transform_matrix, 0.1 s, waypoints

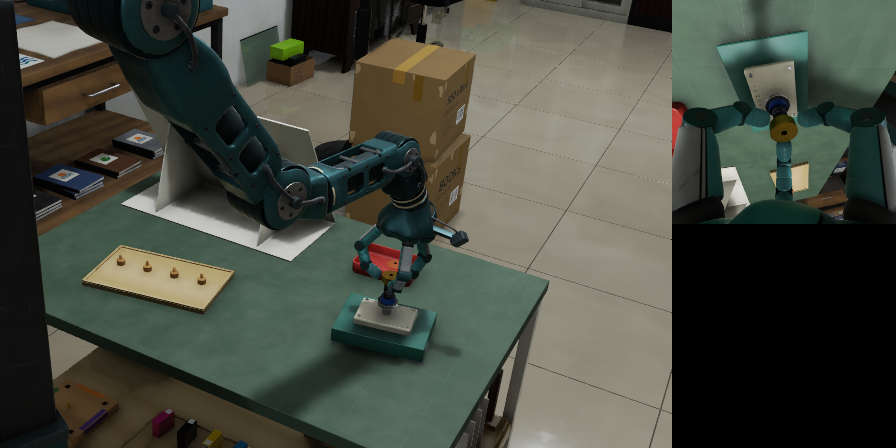R 558 77 105, -21 1 -98, -98 3 21, 35, tips 0 -26 136, 22 13 136, -22 13 136. Base. Camera -297 -812 871, 56 68 -47, 80 -60 7
matrix: -0.033 -0.977 -0.209 0.558 -0.999 0.033 0.006 0.077 0.001 0.209 -0.978 0.105; gripper: 0.035; thumb: 0.000 -0.026 0.136; index: 0.022 0.013 0.136; middle: -0.022 0.013 0.136
base: 0.000 0.000 0.000

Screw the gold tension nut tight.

matrix: -0.087 -0.974 -0.208 0.558 -0.996 0.086 0.017 0.078 0.001 0.209 -0.978 0.105; gripper: 0.026; thumb: 0.000 -0.021 0.136; index: 0.018 0.011 0.136; middle: -0.018 0.011 0.136
base: 0.000 0.000 0.001
